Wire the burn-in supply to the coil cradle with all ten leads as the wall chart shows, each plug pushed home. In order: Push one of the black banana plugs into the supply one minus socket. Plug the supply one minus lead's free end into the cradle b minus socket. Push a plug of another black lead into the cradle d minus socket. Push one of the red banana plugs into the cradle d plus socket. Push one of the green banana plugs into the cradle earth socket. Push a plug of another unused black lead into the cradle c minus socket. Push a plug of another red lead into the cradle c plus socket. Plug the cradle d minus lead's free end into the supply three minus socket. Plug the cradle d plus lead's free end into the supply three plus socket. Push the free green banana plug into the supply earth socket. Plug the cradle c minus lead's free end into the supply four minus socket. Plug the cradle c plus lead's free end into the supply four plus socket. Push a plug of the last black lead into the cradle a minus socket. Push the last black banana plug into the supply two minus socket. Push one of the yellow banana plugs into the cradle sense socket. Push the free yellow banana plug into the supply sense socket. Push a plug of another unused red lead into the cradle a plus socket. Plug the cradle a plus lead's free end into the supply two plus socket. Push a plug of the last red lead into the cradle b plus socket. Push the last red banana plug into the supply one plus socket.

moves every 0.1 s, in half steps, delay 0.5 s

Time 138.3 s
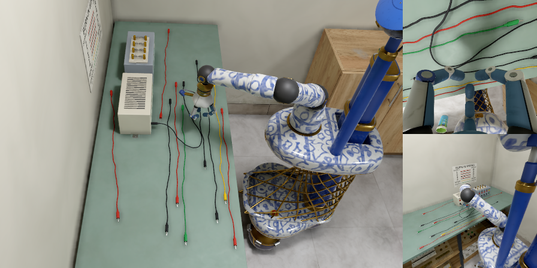C549 R528820552495599513568494573022t500481633i517509633m483510633e602739504

R515502498529514501500
R507500500516508500500
R503500501
R500500500500500500500
hold
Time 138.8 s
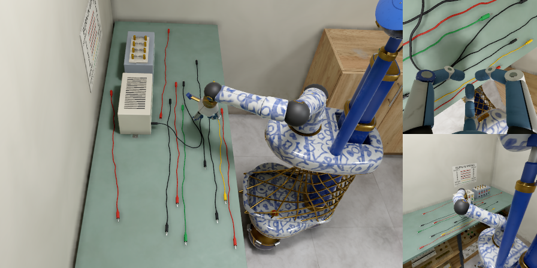C549 R533820552494591541580480557022t500481633i517509633m483510633e609750491

hold
B501498500
B504491500
B509481500
B513470500
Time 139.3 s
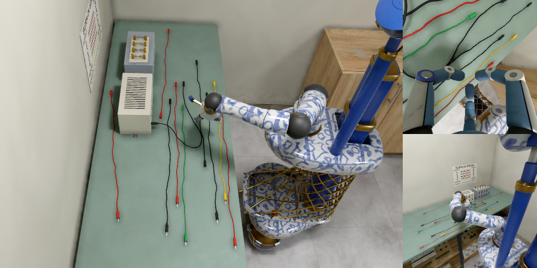C549 R535820552496585553584474548022t500481633i517509633m483510633e611757486

B517460500
B521452500
B524446499
B526442499
B527439500
